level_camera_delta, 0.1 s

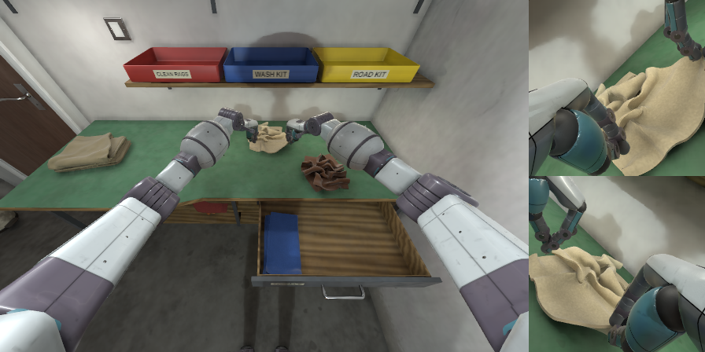R 139 591 781, -11 97 21, -43 -24 87, 0, tips 20 48 152, 26 68 153, 5 68 154. L -66 604 795, 5 99 12, -40 13 -91, 0, tips 19 -64 147, 32 -59 152, 5 -65 153. Base. Head 0 49. Camera 1464, 0 75 66, 100 0 0

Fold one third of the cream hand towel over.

R500500500t506530487i503480491m501491495 L500501500500503501508t502528505i499474503m500479501 B500500500
